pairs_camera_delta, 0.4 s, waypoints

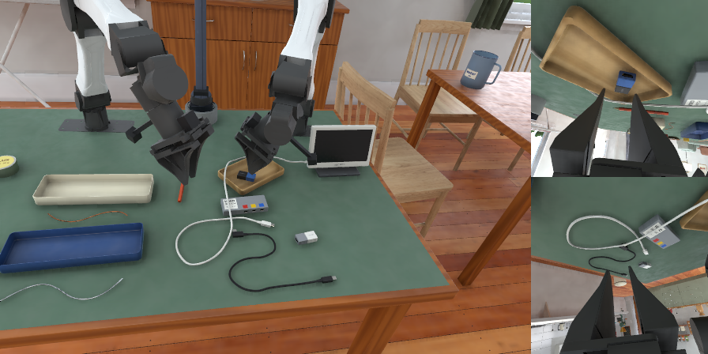R -157 -1 696, 45 82 36, 38 -54 75, 24. L -26 -26 872, -62 51 59, -24 60 -76, 36. Camera 558, 9 -79 -61

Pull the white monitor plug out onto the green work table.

R: position x=+0 y=+0 z=+0 | L: position x=+31 y=-40 z=-44 rotation rx=-0.7 ry=-0.2 rz=+0.4
